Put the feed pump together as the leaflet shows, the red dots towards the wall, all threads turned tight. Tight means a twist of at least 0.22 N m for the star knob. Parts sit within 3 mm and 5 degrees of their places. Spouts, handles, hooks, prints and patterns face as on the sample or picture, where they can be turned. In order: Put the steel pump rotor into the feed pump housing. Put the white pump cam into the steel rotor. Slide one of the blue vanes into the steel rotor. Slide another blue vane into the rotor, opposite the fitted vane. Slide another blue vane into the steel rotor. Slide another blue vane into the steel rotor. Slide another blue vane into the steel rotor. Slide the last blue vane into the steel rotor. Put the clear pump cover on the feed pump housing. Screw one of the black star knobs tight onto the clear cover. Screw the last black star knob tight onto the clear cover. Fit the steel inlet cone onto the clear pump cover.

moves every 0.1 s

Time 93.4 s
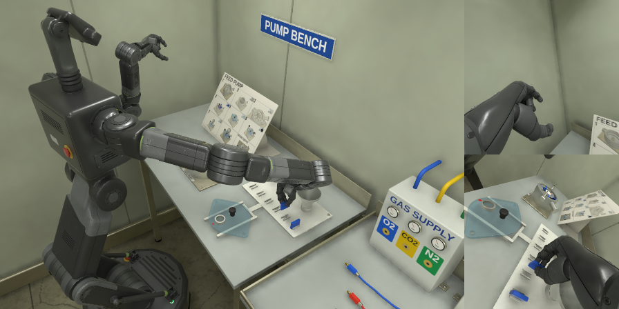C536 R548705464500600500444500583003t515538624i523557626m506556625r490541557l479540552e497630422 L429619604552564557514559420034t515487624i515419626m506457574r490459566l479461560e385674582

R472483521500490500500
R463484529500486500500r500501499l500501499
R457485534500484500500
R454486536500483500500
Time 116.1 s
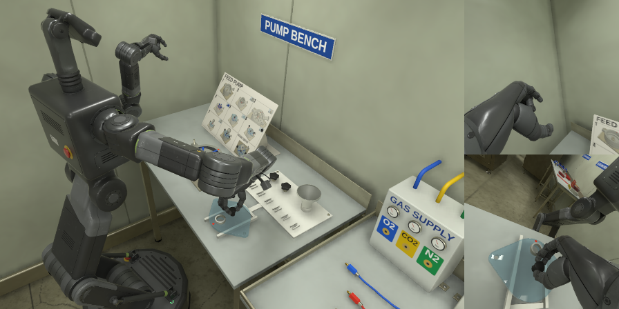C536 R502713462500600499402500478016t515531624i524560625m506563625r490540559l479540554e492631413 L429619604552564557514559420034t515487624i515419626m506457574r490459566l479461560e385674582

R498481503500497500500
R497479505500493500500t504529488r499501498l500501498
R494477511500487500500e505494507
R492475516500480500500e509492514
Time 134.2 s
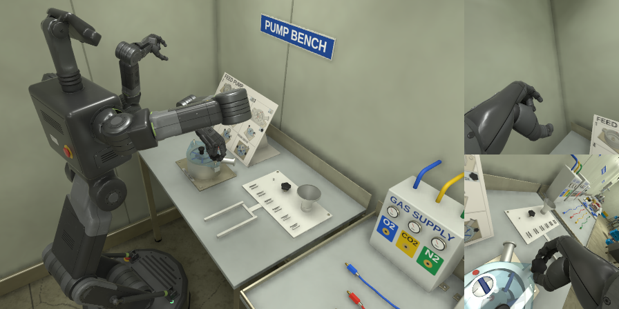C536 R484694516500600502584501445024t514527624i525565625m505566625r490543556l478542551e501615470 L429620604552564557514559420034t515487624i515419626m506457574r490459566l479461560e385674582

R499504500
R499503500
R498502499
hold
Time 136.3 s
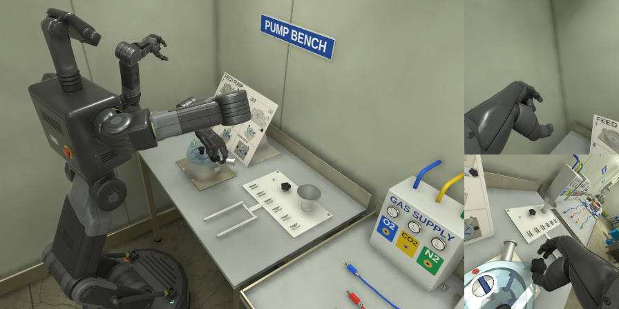C536 R484696516499600502584501445041t516525624i526582626m506581625r490543556l479542551e501616470 L429620604552564556514559420034t515487624i515419626m506457574r490459566l479461560e385674582

Rt499502500
hold
Rt499502499
Ri500499500
hold
R501500500t500502500
R502500501t501502500
R504500503
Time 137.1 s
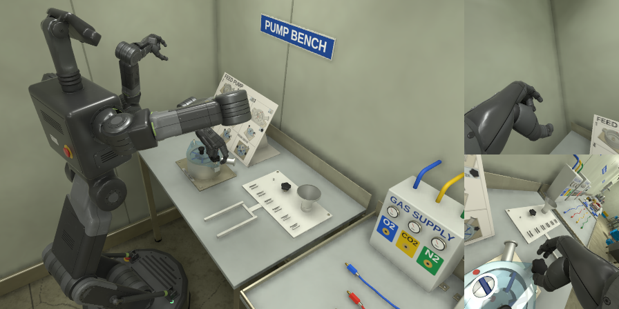C536 R485696516499600502584501445041t514525624i527580626m506582625r490543556l479542551e502616471 L429620604552564557514559420034t515487624i515419626m506457574r490459566l479461560e385674582

R508500504t503502500
R512500504t504502500
R515499501t505503500
R517499495
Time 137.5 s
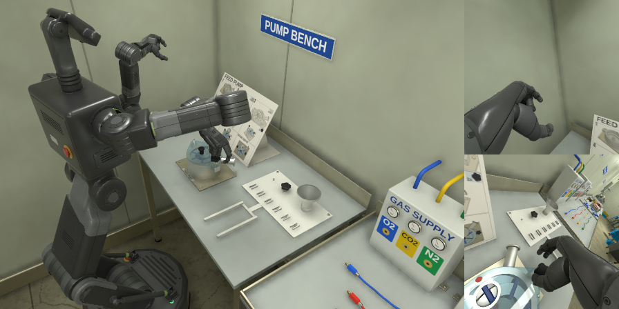C536 R489696518499600502584502446044t516522625i527580626m506582625r490543556l479542551e502616469 L428620604552564556514559420034t515487624i515419626m506457574r490459566l479461560e385674582

R515499488
R509499482t499505499
R499500480500500500500t494505499
R491500481t490504499
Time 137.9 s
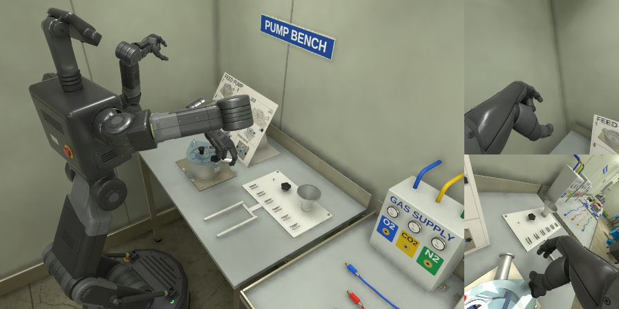C536 R493696513500600502583502445039t522527624i527580626m506582625r490543556l479542551e503616462 L429620604552564556514559420034t515487624i515419626m506457574r490459566l479461560e385674582

R483500485
R478500493t489496500
R477501503t490493501
R481500512t495493501e497498523
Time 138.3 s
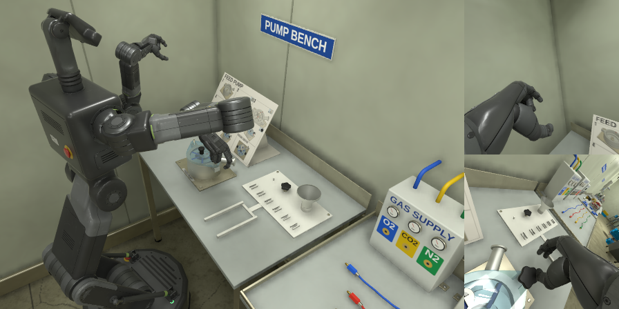C536 R487696509500600502583502445032t511534622i527580626m506582625r490543556l479542551e503616463 L429619603552564557514559420034t515487624i515419626m506457574r490459566l479461560e385674582

R488500518t501494502
R498500520t508494502
R506500518t510495502
R514499513t511499501
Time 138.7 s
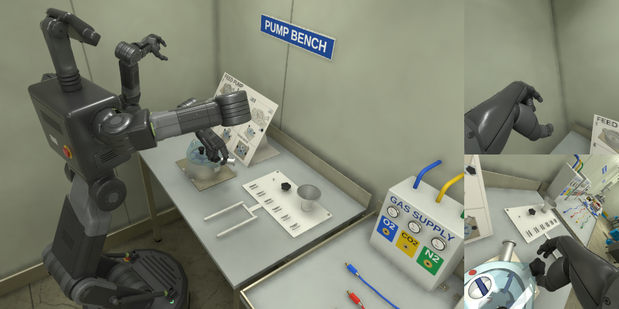C536 R485696516499600502584502445042t509524624i527580626m506582625r490543556l479542551e502616470 L428619604552564557514559420034t515487624i515419626m506457574r490459566l479461560e385674582

R519499505t511503500
R520499496t510504499
R515500488
R507500482t502504499
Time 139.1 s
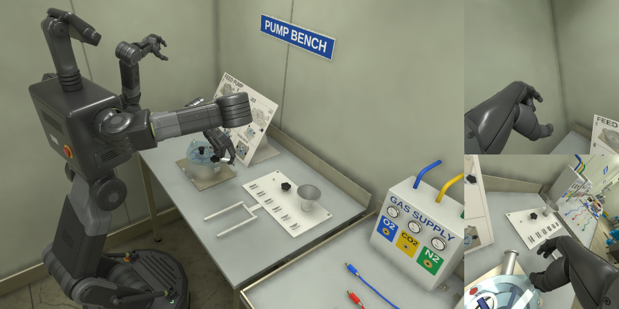C536 R492696516499600502584502445043t522522624i527580626m506582625r490543556l479542551e502616466 L429620604552564556514559420034t515487624i515419626m506457574r490459566l479461560e385674582

R498499481t494504500
R490499483t489504500
R483499488t488502500
R478500494
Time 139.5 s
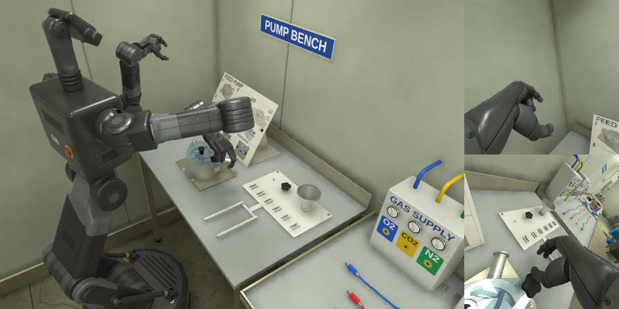C536 R491696510500600502583502445030t521536622i527580626m506582625r490543556l479542551e503616461 L429620604552564556514559420034t515487624i515419626m506457574r490459566l479461560e385674582

R477501503
R481501513t497490502
R488500520
R498500523
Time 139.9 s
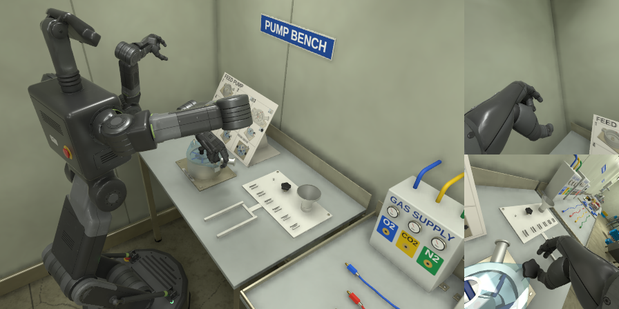C536 R484696512499600501584501445032t508533622i527580626m506582625r490543556l479542551e502617467 L428619603552564557514559420034t515487624i515419626m506457574r490459566l479461560e385674582

R507500520
R515500515
R519500505e500496495
R520500495
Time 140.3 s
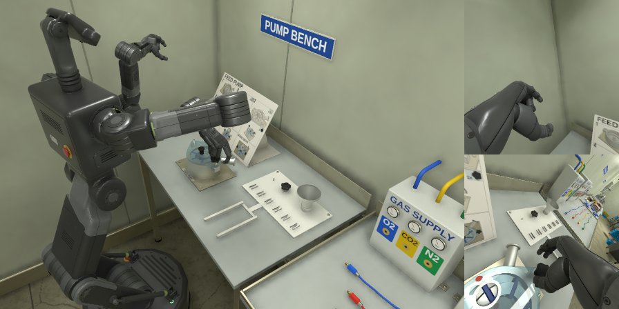C536 R489697518499600502584502446046t512520625i527580626m506582625r490543556l479542551e502616469 L428620604552564556514559420034t515487624i515419626m506457574r490459566l479461560e385674582

R515499487
R507499480
R498499479
R489500480
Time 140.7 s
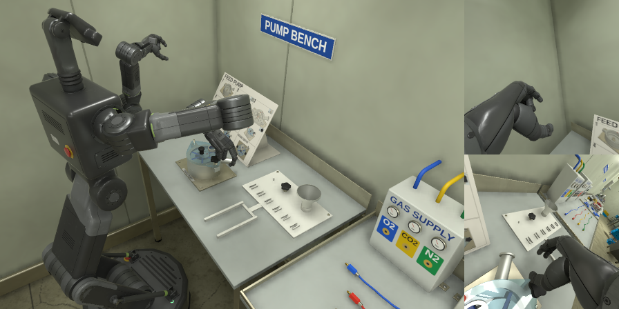C536 R493696513500600503583502445039t523527624i527580626m506582625r490543556l479542551e503616462 L429620604552564556514559420034t515487624i515419626m506457574r490459566l479461560e385674582

R481500486
R477501495
R478501506
R483500515
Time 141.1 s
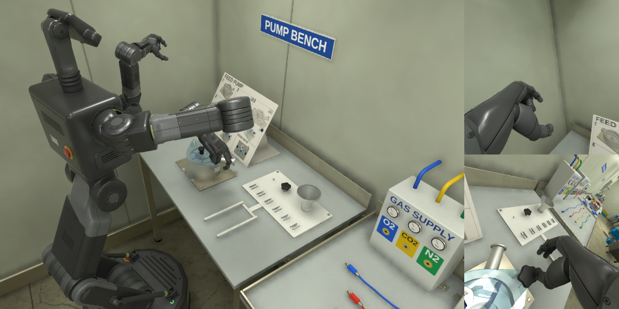C536 R487697509499600502583502445030t513535622i527580626m506582625r490543556l479542551e503616463 L429619603552564557514559420034t515487624i515419626m506457574r490459566l479461560e385674582

R490500520500500500500
R499500522500502500500
R508500519500504500500
R516500513500507500500
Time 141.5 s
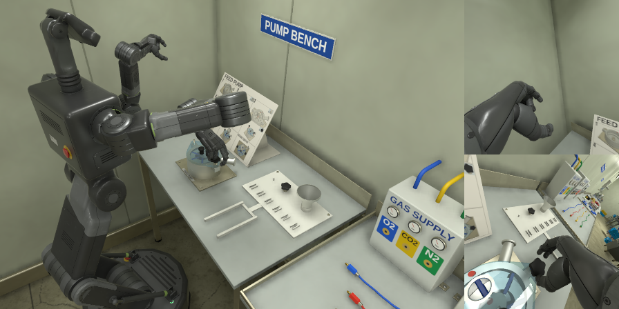C536 R485697516499600501582501443042t507524624i527580626m506582625r490543556l479542551e502617470 L428619604552564557514559420034t515487624i515419626m506457574r490459566l479461560e385674582

R519500503501508500500
R518499493501508500500
R513499485500508500500
R505499479500508499500
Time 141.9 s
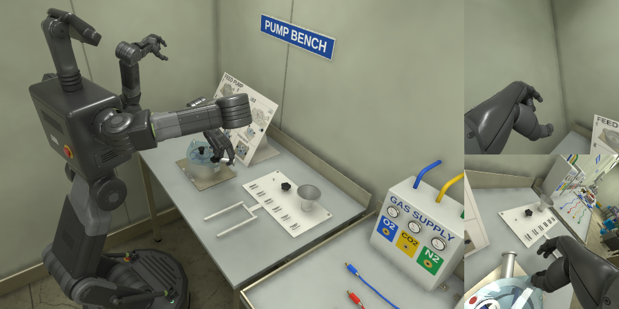C536 R492697516499600502576502435046t517519625i527580626m506582625r490543556l479542551e502617467 L429620605552564556514559420034t515487624i515419626m506457574r490459566l479461560e385674582

R496500477499508499500
R487500480499508500500
R480500486499507501500
R475500495500507501500e498500513
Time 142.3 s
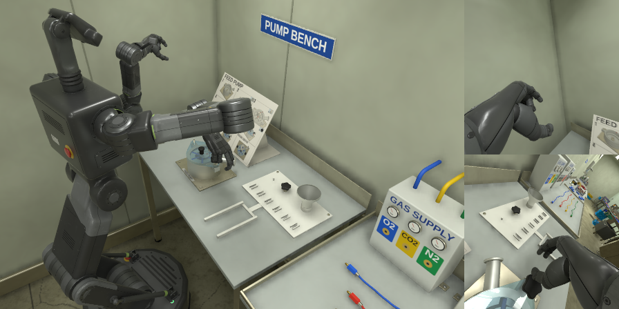C536 R490697508500600502568502426032t520534622i527580626m506582625r490543556l479542551e503618463 L429619604552564557514559420034t515487624i515419626m506457574r490459566l479461560e385674582

R476501506500507500500
R482501515500507500500
R490501520500507500500
R499500521500507500500
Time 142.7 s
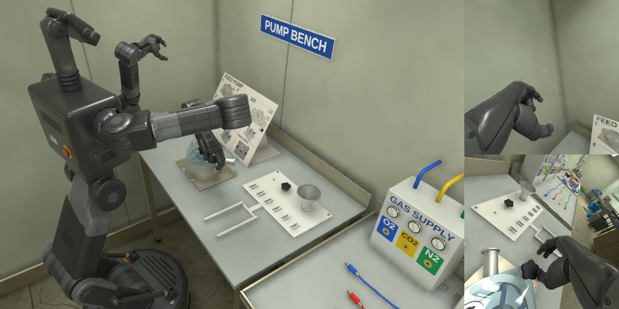C536 R483697511500600502560502420031t509534622i527580626m506582625r490543556l479542551e502618470 L428619604552564557514559420034t515487624i515419626m506457574r490459566l479461560e384674582

R506500518500507500500
R511499513500507500500
R510499506
R506499502
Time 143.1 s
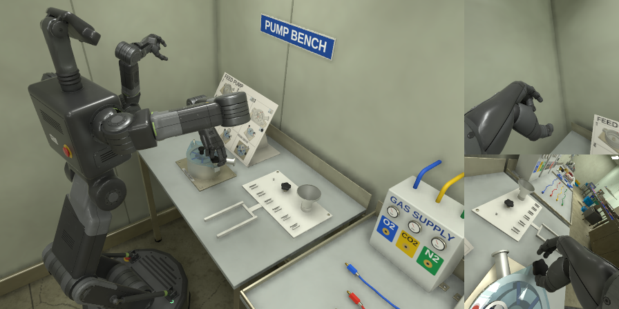C536 R486697516499600502553502415042t508524624i527580626m506582625r490543556l479542551e501619474 L428620604552564556514559420034t515487624i515419626m506457574r490459566l479461560e385674582

hold
hold
hold
hold
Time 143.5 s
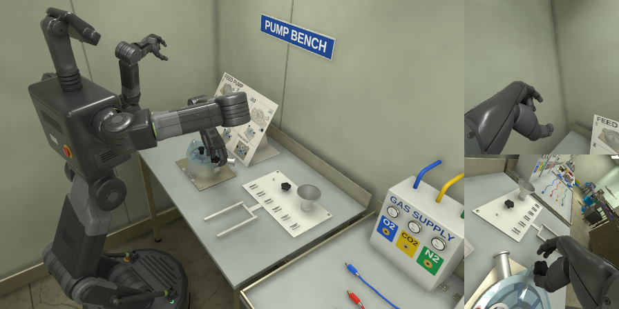C536 R486697516500600502553502415043t510523624i527580626m506582625r490543556l479542551e501619473 L428620604552564556514559420034t515487624i515419626m506457574r490459566l479461560e385674582

hold
R499499500t505500500i497492499m500496500r500497510l500497508
R497499500
R495498500i498492499m500496500l500498507
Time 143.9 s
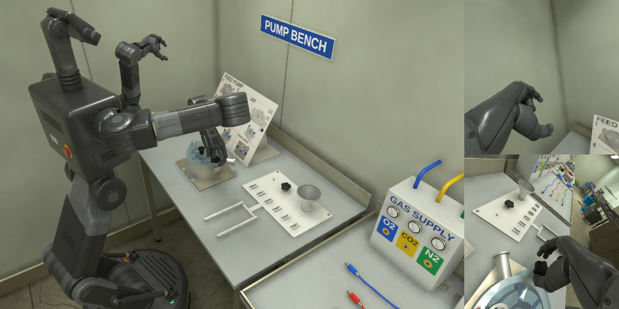C536 R486697516500600502553502415039t513522624i524574626m506579625r490541563l478539557e501619474 L429620604552564556514559420034t515487624i515419626m506457574r490459566l479461560e385674582

R494498500t502499500i499494500m500496500
R495498500i500495500m500496500
R496499500i500495500m500496500
Rt500499500i500495500m500496500
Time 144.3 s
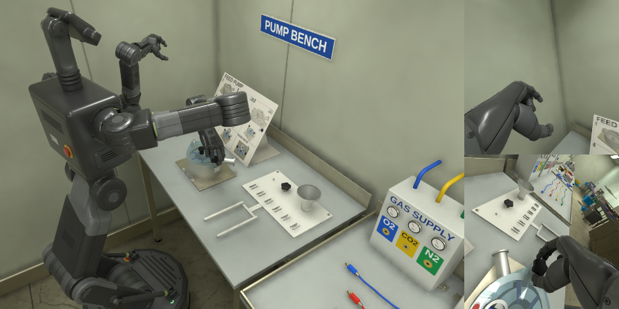C536 R485697516500600502553502415034t515521624i524567625m506574625r490540566l478539560e501619474 L429620604552564556514559420034t515487624i515419626m506457574r490459566l479461560e385674582

R498499500i500495500m500496500
Rt500501500i500499500m500501500
Rt501512498i499495498m500496499r500500499l501500499
Rt503528492i498487495m500488496r500500497l501501498
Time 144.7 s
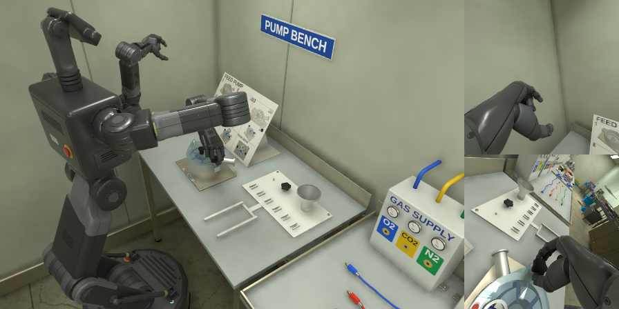C536 R485697516500600502553502415028t515526624i524565625m506572625r490540566l479539559e501619474 L429619604552564557514559420034t515487624i515419626m506457574r490459566l479461560e385674582

Rt504540483i497479492m499480493l501501497
Rt505540481i497478491m499479492r500500497
R499498500500502500500t505540480i496476490m499478491r500500497l501500498
R499498500500508500500t504538483i497477491m500479492l500500498
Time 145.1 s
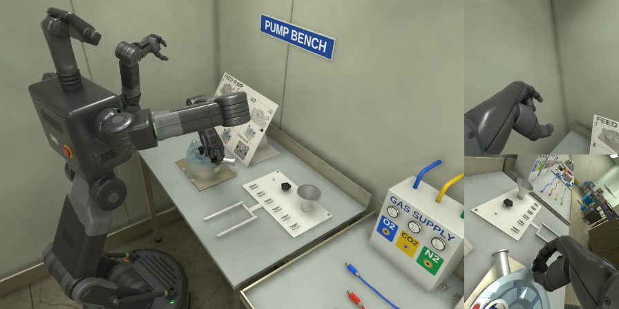C536 R485697517500600502551502414024t515528623i522564625m505571625r490541562l479540556e501619474 L429620604552564557514559420034t515487624i515419626m506457574r490459566l479461560e385674582

R498498500500515500500t503530488i498480493m500483494r500500497l500500498
R498498500500519500500l500500498e498497505
R498498500500520500500t505533486m499482493r500501497l500501498e497491506
R498498500500520500500t507537483i496479492m499480492l500501498
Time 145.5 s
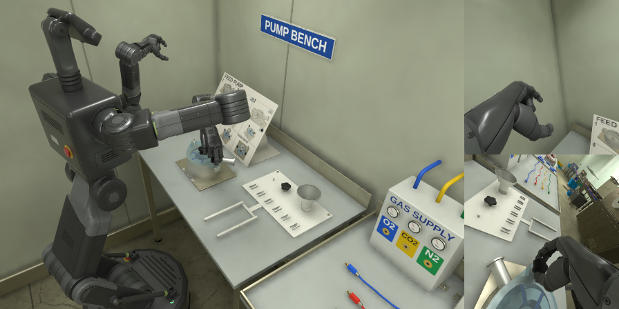C536 R485697516500600502528501404024t513528623i524563625m506570625r490541559l478540553e501618476 L429620604552564557514559420034t515487624i515419626m506457574r490459566l479461560e385674582

R497498500500520500500t506531488i497482494m500484494r500501497l500501498
R498499500500520500500t507533486i496480492m500482493l500501498
R498499500500521500500t507537483i496478491m500480492r500501498
R498498501500521500500t508541480i495476490m499478491
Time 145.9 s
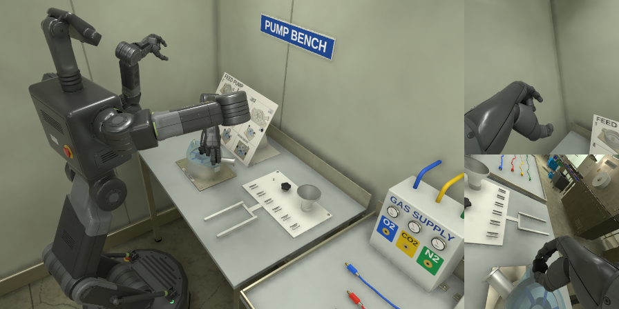C536 R485697516501600501500501400023t512529623i526563625m506570625r490542556l478541551e501619475 L429619604552564557514559420034t515487624i515419626m506457574r490459566l479461560e385674582

R498498501500520500500r500502499
R498498500500520500500i494476489m500483492
R497498500501520500500t512540480i495475489m501482492
R496498500501521500500
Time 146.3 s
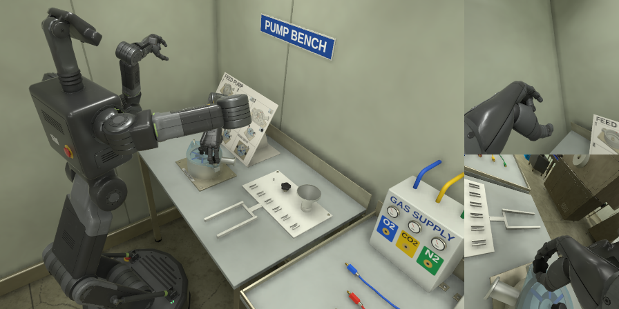C536 R485697516502600501473501404020t509530623i525563625m506568624r490543556l478541551e502620473 L429620604552564557514559420034t515487624i515419626m506457574r490459566l479461560e385674582

R497498500500520500500e501500495
R496498501500520500500t515540479
R496498502501520500500
R495498502501514500500t518540479
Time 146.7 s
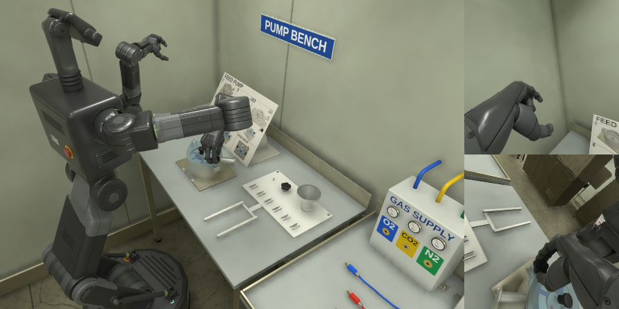C536 R485697516502600500449501414020t507530623i524563625m505568624r490543556l478541551e502620471 L429620604552564556514559420034t515487624i515419626m506457574r490459566l479461560e385674582

hold
hold
R496498502
Rt519540479
hold
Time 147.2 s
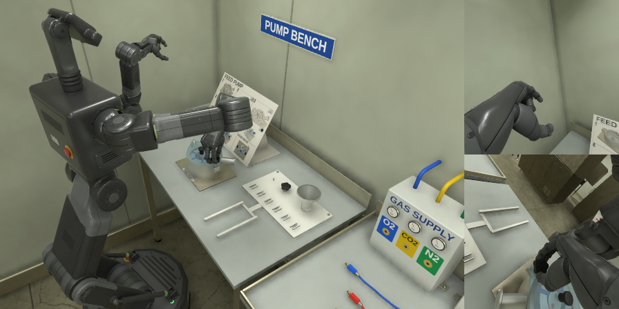C536 R485697516502600500447501415020t508530623i524563625m505568624r490543556l478541551e502621470 L429619604552564557514559420034t515487624i515419626m506457574r490459566l479461560e385674582

hold
R496498502501507501500t520540478
R496498502501514501500
R496498502501518500500
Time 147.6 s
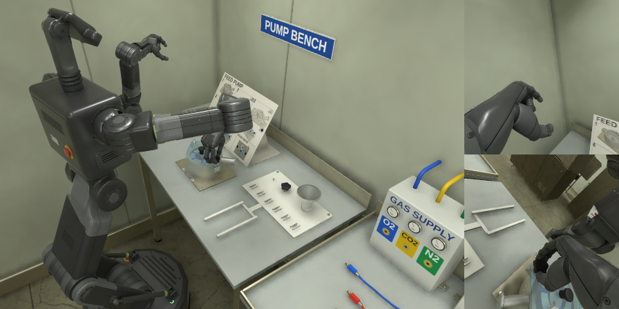C536 R485697516502600500439501421021t509530623i524563625m505568624r490543556l478541551e502621469 L429620604552564557514559420034t515487624i515419626m506457574r490459566l479461560e385674582

R496498502501519500500
R496498502501519500500t521540478i496474488
R496498503501518500500
R496498503501513500500
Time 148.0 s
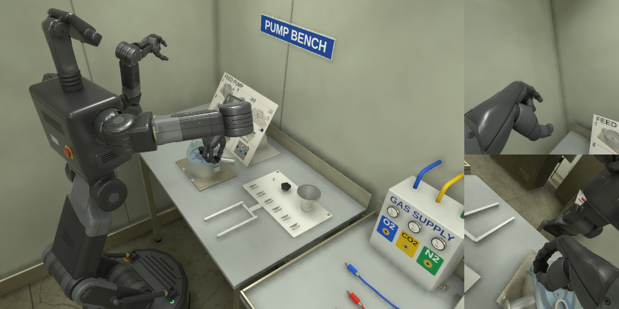C536 R485697516502600499423501436020t508530623i525563625m506568624r490543556l478541551e503622465 L429619604552564557514559420034t515487624i515419626m506457574r490459566l479461560e385674582

hold
hold
R498499501500500500500
hold
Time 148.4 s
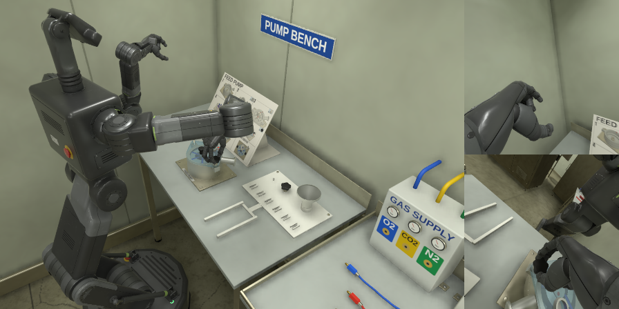C536 R485697516502600498423501437020t508530623i525563625m506568624r490543556l478541551e503622465 L429619604552564557514559420034t515487624i515419626m506457574r490459566l479461560e385674582

hold
Ri495473487
R499499500500500500500
hold
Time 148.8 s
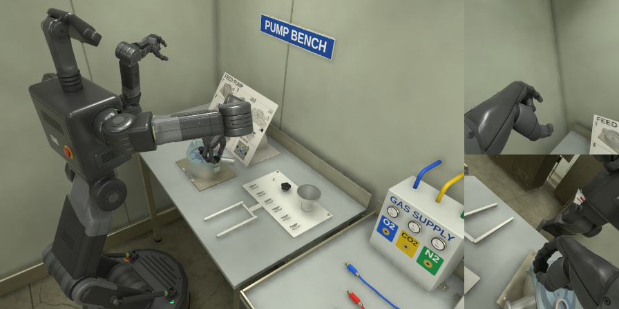C536 R485697516502600498424500435020t509530623i525563625m506568624r490543556l478541551e503622465 L429620604552564557514559420034t515487624i515419626m506457574r490459566l479461560e385674582

Ri494472486
hold
Rt520540480i494473487
R498499500502501500500t511520494i496487495m499491497
R497498502502498500500t499500500i499500500m499500500
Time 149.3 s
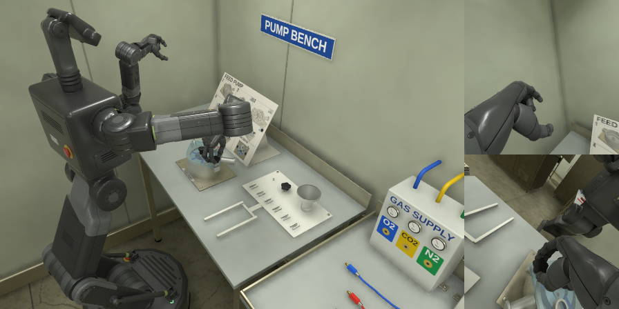C536 R485697516502600499424501435020t509530623i526562625m506568624r490543556l478541551e503622465 L429620604552564557514559420034t515487624i515419626m506457574r490459566l479461560e385674582

R497498502502496500500t500499500i500501500m500501500
R497498503501496500500t500499500i500502500m501502500
R496498502500497500500t501499500i500502500m501502500
Rt501497500i499503500m500503500
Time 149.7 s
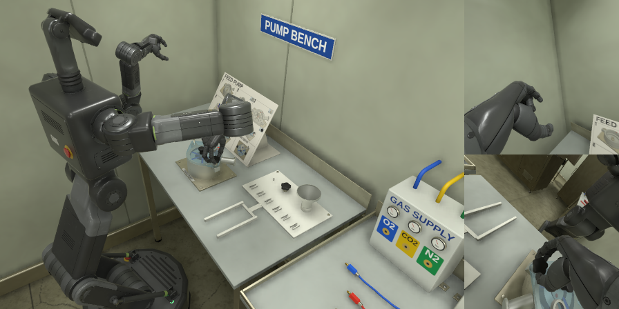C536 R485697516502600500427502431025t508528623i527565626m506571624r490543556l478541551e503622466 L429620604552564556514559420034t515487624i515419626m506457574r490459566l479461560e385674582

R497493501t503490500i500511499m500510500r500499502l500499501
R497487501t504486501i498518499m500518500r500498506l501498505
R498482500t504488501i497518499m500513501r500498504l501499504
R501482499500499500500t503494501i496510500m500504501r500498506l501499503
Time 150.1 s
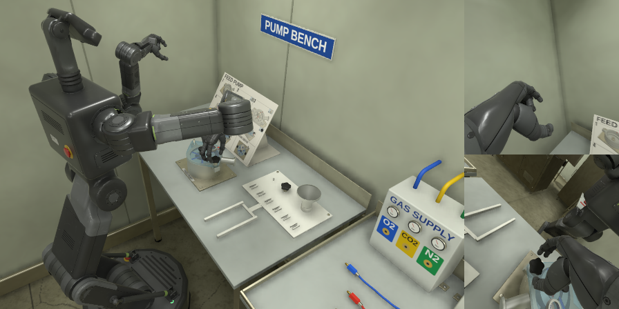C536 R485693517502600500428502431053t512515624i525582625m506586625r490541560l478540555e503620465 L429620604552564557514559420034t515487624i515419626m506457574r490459566l479461560e385674582

R507484498500496500500t502498500i498500500m500496500r500499505l500500502
R513487497500493500500i500496501m500495500r500499505
R521491494500489500500t501500500i501496501m500496500r500500502l500500502
R529495492500486500500r500500501
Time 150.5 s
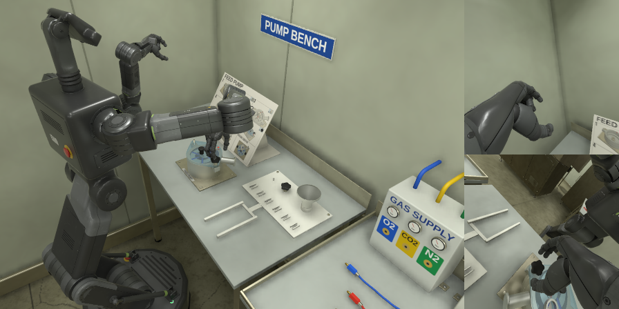C536 R490688515502600501434501425053t514514624i524582626m506582625r490540565l478540557e503618464 L429620604552564557514559420034t515487624i515419626m506457574r490459566l479461560e385674582

R536499491500482500500l500500502
R540502490500480500500
R541505490500479500500
R541507489500479500500l501500501e500500503
